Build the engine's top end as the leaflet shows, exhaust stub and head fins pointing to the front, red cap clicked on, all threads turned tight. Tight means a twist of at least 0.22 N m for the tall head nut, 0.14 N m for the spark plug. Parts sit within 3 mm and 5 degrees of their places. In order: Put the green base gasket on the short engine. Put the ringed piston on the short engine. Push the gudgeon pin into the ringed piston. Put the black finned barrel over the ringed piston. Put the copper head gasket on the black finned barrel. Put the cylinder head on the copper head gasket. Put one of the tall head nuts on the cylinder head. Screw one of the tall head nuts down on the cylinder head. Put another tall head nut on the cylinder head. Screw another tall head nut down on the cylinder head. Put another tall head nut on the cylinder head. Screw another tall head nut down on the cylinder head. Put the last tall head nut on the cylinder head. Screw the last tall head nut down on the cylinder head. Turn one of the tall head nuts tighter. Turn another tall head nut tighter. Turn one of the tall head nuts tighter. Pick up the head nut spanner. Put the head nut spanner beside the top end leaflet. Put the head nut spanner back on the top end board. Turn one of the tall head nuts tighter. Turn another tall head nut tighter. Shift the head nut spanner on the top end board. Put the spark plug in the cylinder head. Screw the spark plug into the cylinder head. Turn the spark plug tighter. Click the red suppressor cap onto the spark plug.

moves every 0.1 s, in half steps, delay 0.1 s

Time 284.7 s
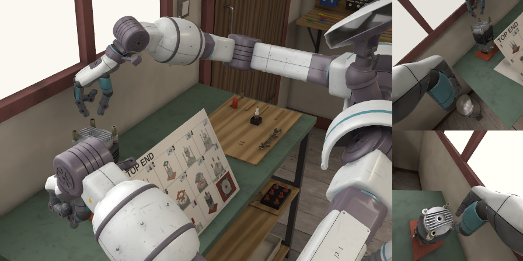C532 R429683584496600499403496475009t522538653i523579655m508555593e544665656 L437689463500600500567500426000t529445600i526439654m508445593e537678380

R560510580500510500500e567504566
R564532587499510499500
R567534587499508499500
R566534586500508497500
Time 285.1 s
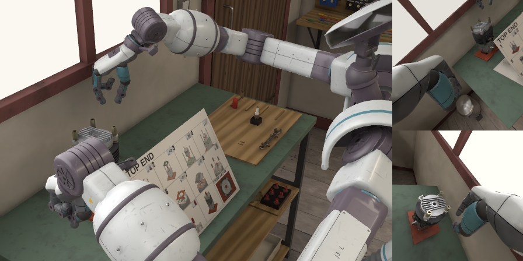C532 R441681600495600499402495481011t522536653i523581655m508555593e557665669 L437689463499600500567500426000t529445600i526439654m508445593e537677380

R566532586500510497500e584514556
R566532586500510497500e586508553
R566532586500510500500e590510549
R566532586500508500500e590508543
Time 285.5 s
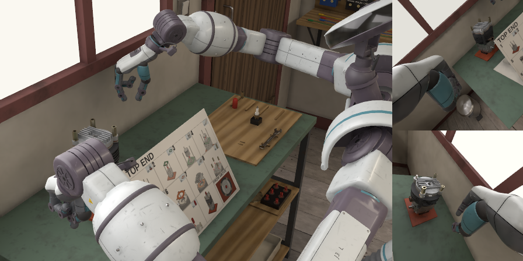C532 R455688618496600499401496488011t522536653i523581655m508555593e575669681 L437689463499600500567500426000t529445600i526439654m508445593e536678380

R566532586499508499500e593506540
R566534586500510497500e594506536
R566532586501510499500e595502532
R566532586500510500500e596498527
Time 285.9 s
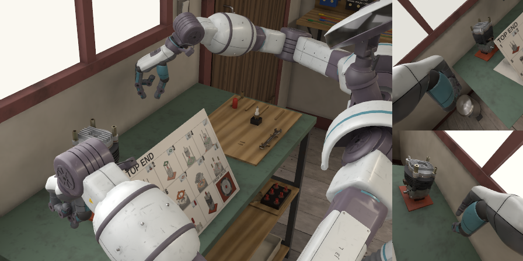C532 R469695636495600499400495494011t522536653i523581655m508555593e595671690 L437689463499600500567500426000t529445600i526439654m508445593e537678380

R566532586499510499500e599496524
R566534586499510499500e596492519
R566532586500508500500e594488515
R566532586501508499500e594488512
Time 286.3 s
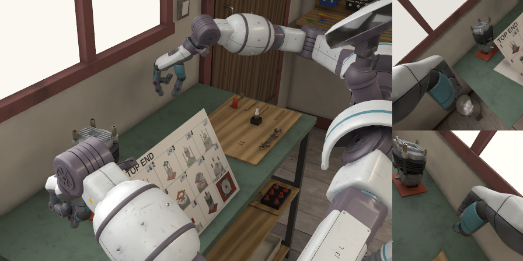C532 R483701654495600500400495502011t522536653i523581655m508555593e616670696 L437689463499600500567500426000t529445600i526439654m508445593e537678380

R566532586500510497500e590484508
R564532584499510499500e590476505
R566534586500510500500
R566534586500510500500
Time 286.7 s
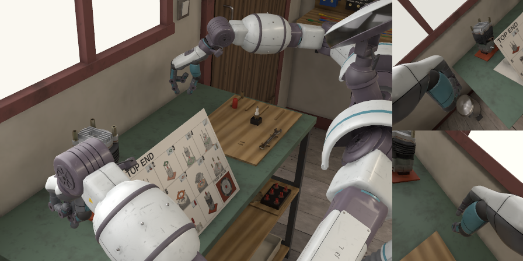C532 R496708672496600500400496508011t522536653i523581655m508555593e635666698 L437689463499600500567500426000t529445600i526439654m508445593e537678380

R566532586500510500500
R566532586500510500500
R566532586500508500500
R566534586500508500500
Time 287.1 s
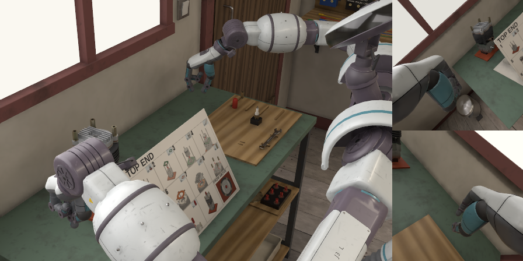C532 R510715691495600500401495515011t522536653i523581655m508555593e652661697 L437689463499600500567500426000t529445600i526439654m508445593e537678380

R566532586500510500500
R566532586500510500500
R566532586500510500500
R566534586500510500500
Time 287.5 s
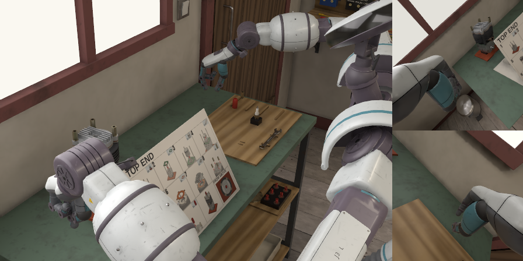C532 R524722709495600500402495522011t522536653i523581655m508555593e664656695 L437689463499600500567500426000t529445600i526439654m508445593e537678380

R566534586501510499500
R566532586501510499500
R566532586500510500500
R566532586500510500500
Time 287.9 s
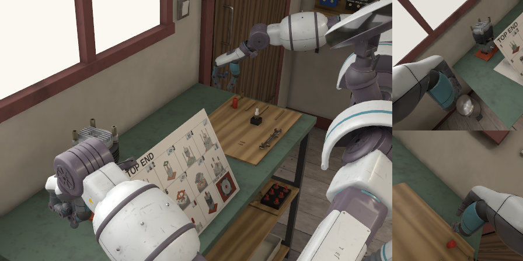C532 R537728727496600501404496529011t522536653i523581655m508555593e672651692 L437689463499600500567500426000t529445600i526439654m508445593e537678380

R564532584500510500500e519494493
R565532583501510499500e515500495
R561530579500508500500
R550526564500506500500
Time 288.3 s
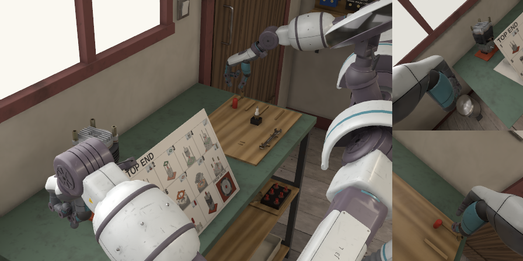C532 R551735745496600501407496535011t522536653i523581655m508555593e676649691 L437689463499600500567500426000t529445600i526439654m508445593e537678380

R536520546503506500500
R518508524
R506502508
R500500500500500500500
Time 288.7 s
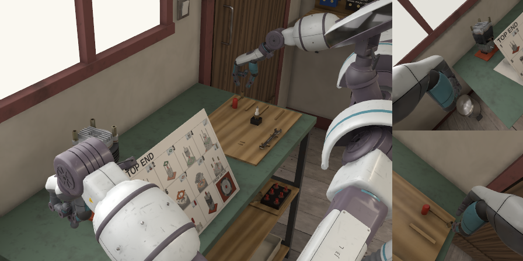C532 R559739755496600501408495539011t522536653i523581655m508555593e677649691 L437689463499600500567500426000t529445600i526439654m508445593e537677380

hold
hold
R499504501500508500500
R497508500500516500500
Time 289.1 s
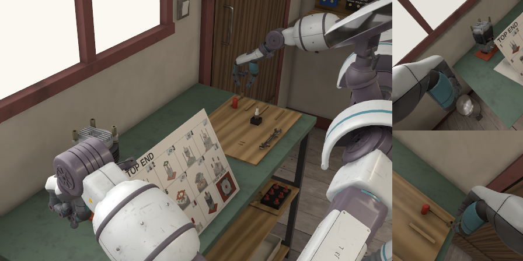C532 R559739755496600501408495539011t522536653i523581655m508555593e677649691 L437689463500600500567500426000t529445600i526439654m508445593e537678380

R499512499500524500500
R499514499501528499500
R500514500501526499500
R499516499500520500500
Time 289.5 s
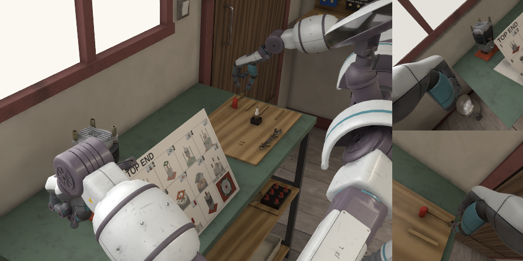C532 R559741755496600502415496553011t522536653i523581655m508555593e677648691 L437689463499600500567500426000t529445600i526439654m508445593e537678380

R500520500500512500500
R500526500
R500528500
R500526500
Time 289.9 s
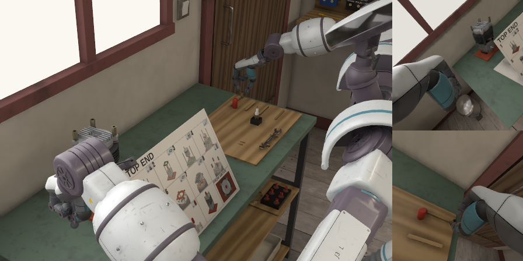C532 R559745755496600502421496561011t522536653i523581655m508555593e675649691 L437689463499600500567500426000t529445600i526439654m508445593e537678380

R501514501
R501504501
hold
hold
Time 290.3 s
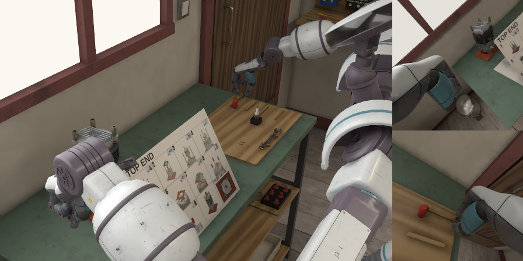C532 R559749755496600502421496561011t522536653i523581655m508555593e674650691 L437689463500600500567500426000t529445600i526439654m508445593e537677380

Rt500503500i501496500
Rt500505500i501495500
hold
Rt499504500i500495500
Rt500504500i500495500
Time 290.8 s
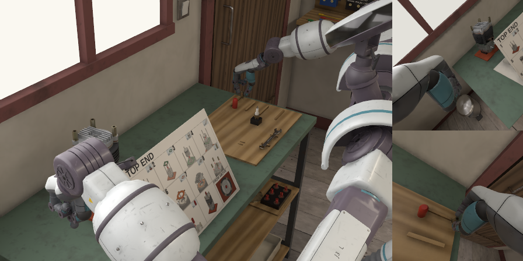C532 R559749755496600502421496561007t522539653i524577655m508555593e674650691 L437689463499600500567500426000t529445600i526439654m508445593e537678380

Ri500495500
Rt500501500i500499500
Rt501503499i501496499m500500499
Rt501508498i502492497m500500496
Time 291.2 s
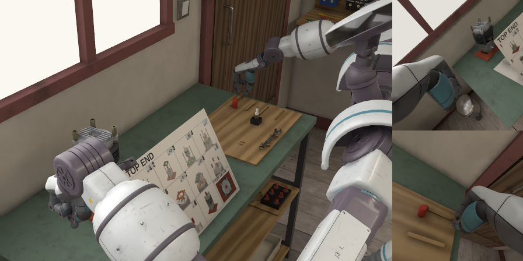C532 R559749755496600502421496561002t521542653i524573655m508555593e674650691 L437689463499600500567500426000t529445600i526439654m508445593e537677380

Rt501511497i502488496
Rm500500496
Rt502511497m500500496
Rm500500496
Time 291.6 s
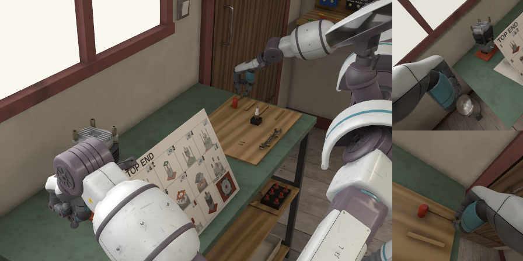C532 R559749755496600502421496561000t520543653i525571655m509555589e674650691 L437689463499600500567500426000t529445600i526439654m508445593e537678380

Rm500500496
Rt503511497m500500496
R500484500
R500456500m500500496
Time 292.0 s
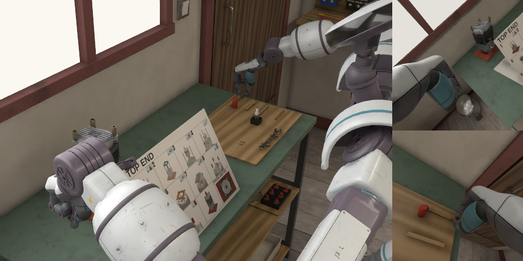C532 R559749755496600502421496561000t521543653i524571654m509555584e674650691 L437689463499600500567500426000t529445600i526439654m508445593e537677380

R492430488500498500500
R480418466500496500500m500501497
R461426441500492500500
R451448423500490500500
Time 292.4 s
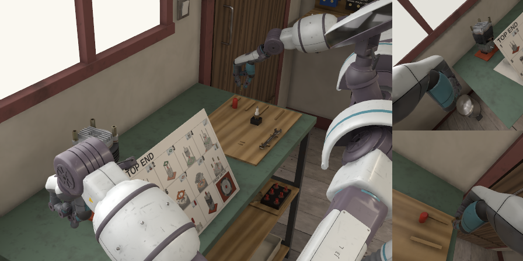C532 R557737752496600502420495560000t521543653i524571655m509555580e678646690 L437689463499600500567500426000t529445600i526439654m508445593e537678380

R443468411499488499500
R440472408499488499500
R438470407500486500500
R440470408500486500500
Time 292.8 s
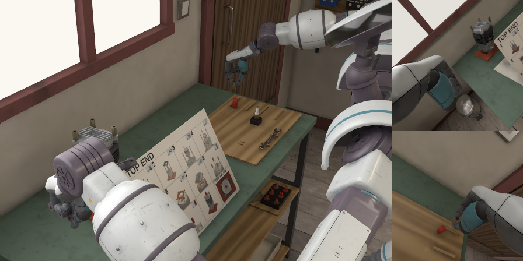C532 R546728735496600502415496553000t521543653i524571655m509556579e677646690 L437689463500600500567500426000t529445600i526439654m508445593e537678380

R441470407499488499500
R438470407497488500500
R438470407499486501500
R440470408500486500500
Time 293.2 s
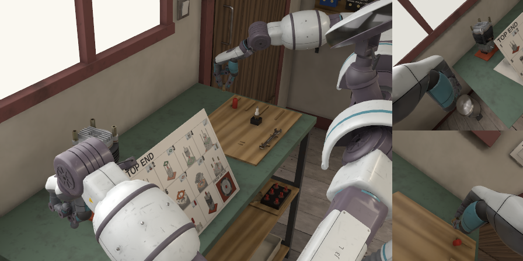C532 R533721715496600502411496545000t521543653i524571655m509556579e671650692 L437689463500600500567500426000t529445600i526439654m508445593e536678380

R440470408500488500500
R440470408499488499500
R441470407499488499500
R440470408500488500500e437528513
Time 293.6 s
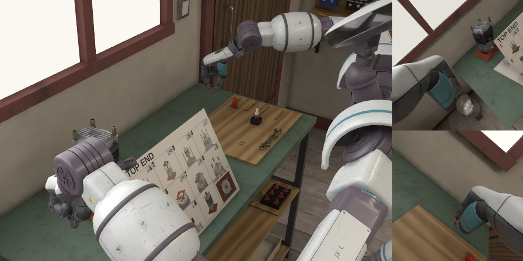C532 R522716698496600502408496538000t521543653i524571655m509556579e662657695 L437689463500600499567500426000t529445600i526439654m508445593e536678380

R440472408499486501500e427526510
R437466403499486501500t503512496m500500499
R438468401500486500500
R440470408500488500500
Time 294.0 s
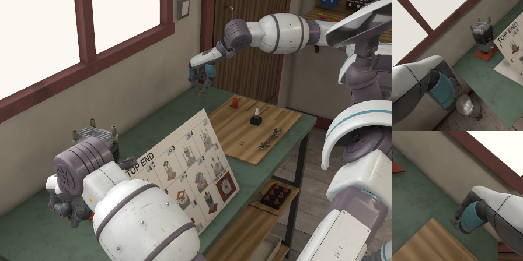C532 R509709676496600501404496528000t521543653i524571655m509556579e647663697 L437689463499600499567500426000t529445600i526439654m508445593e536678380

R440472408500488500500
R440470408500488500500e402520495
R441470407500486500500
R441470407500486500500
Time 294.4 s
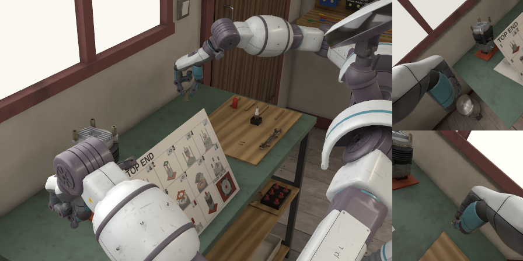C532 R496703657496600501402496519000t521543653i524571655m509556578e628670697 L437689463500600499567500426000t529445600i526439654m508445593e536678380

R441472407500488500500t504511497
R440470408500488500500
R440468408500488500500e395502473
R440470408500488500500
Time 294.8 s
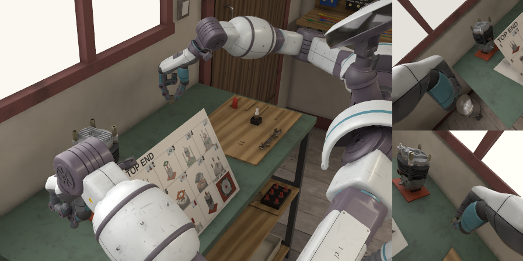C532 R485697639496600500401496511000t521543653i524571655m509556578e606673693 L437689463500600499567500426000t529445600i526439654m508445593e536678380

R441470407500488500500
R441470407499486501500
R440470408499486501500e403490456
R440470408501488501500
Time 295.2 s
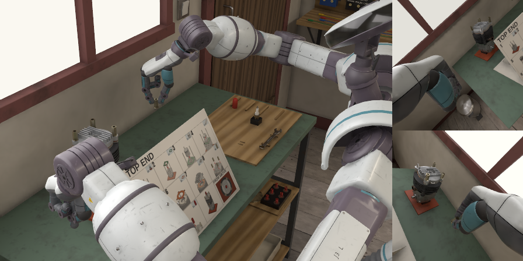C532 R471690618497600500400497501000t522543653i524571655m509556578e585673685 L437689463500600499567500426000t529445600i526439654m508445593e536678380

R441470407501488501500
R441470407499488501500
R440470408499488501500e416484441
R441472410499488501500e419478438
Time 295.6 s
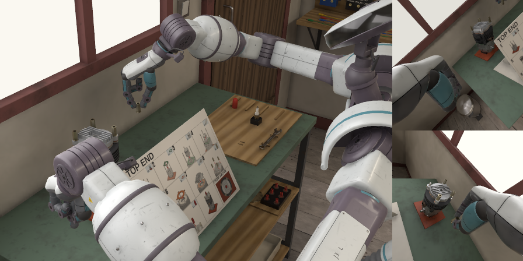C532 R459684598497600500400497492000t522543653i524571655m509556578e565671674 L437689463500600499567500426000t529445600i526439654m508445593e536678380

R443470408501488501500e421476435
R441472407501488501500e425480430
R440470406500486503500e428478427
R441470407499486501500e434476427
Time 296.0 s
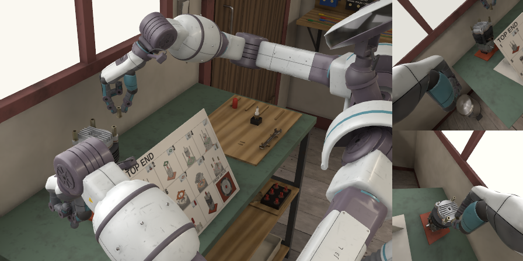C532 R448679581497600500401497484000t522543653i524571655m509556578e548666660 L437689463500600499567500426000t529445600i526439654m508445593e536678380

R449494419499490501500
R458530436499492501500
R472560462
R488564486500498503500
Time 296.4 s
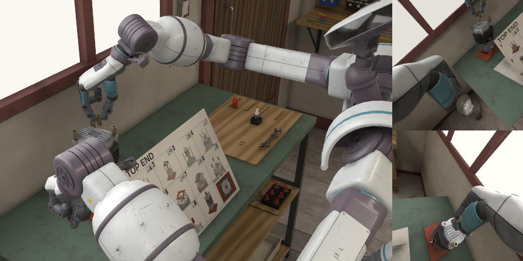C532 R435677561498600499403497475000t522543653i524571655m509556578e536664646 L437689463500600500567500426000t529445600i526439654m508445593e536678380

R499546501
R503522503
hold
R501500499
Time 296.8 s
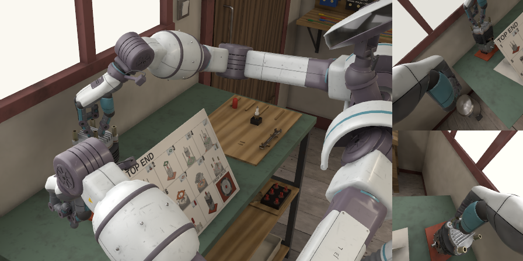C532 R434687560497600500403497474000t522543653i524571655m509556578e537670645 L437689463500600500567500426000t529445600i526439654m508445593e536678380

hold
hold
hold
R500502500
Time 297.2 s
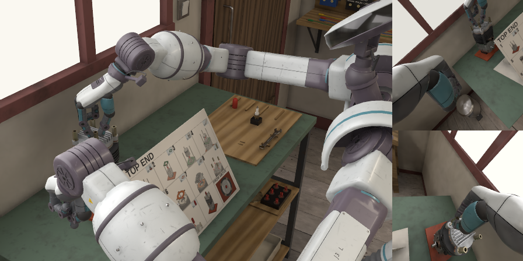C532 R434687559496600499403496474000t522543653i524571655m509556578e537670645 L437689463500600500567500426000t529445600i526439654m508445593e536678380

R503506500
R504510498501498499500
R504512498
R501512499
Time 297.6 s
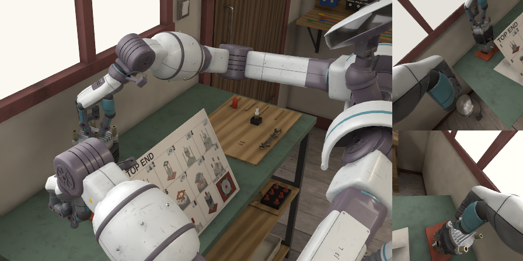C532 R434688560497600500404497474000t522543653i524571655m509556578e537670645 L437689463499600500567500426000t529445600i526439654m508445593e536678380

R500512500
R500514500
R500500500
hold
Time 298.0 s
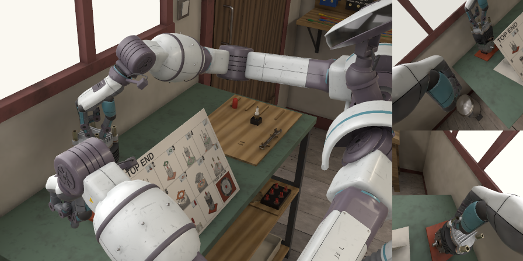C532 R435689559497600500404497473000t522543653i524571655m509556578e537671645 L437689463499600500567500426000t529445600i526439654m508445593e536678380

hold
hold
R500498500
hold
